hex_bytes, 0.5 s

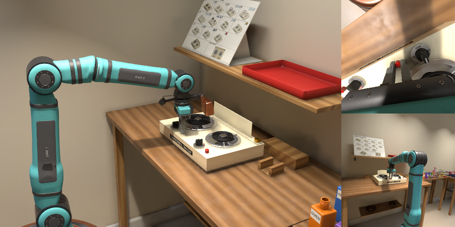R 46 740 1629, 0 100 0, -21 0 98, 15. Base. Camera 826, 0 38 93, 100 1 0

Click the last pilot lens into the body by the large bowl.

7E87FE711800800800FFF800800800
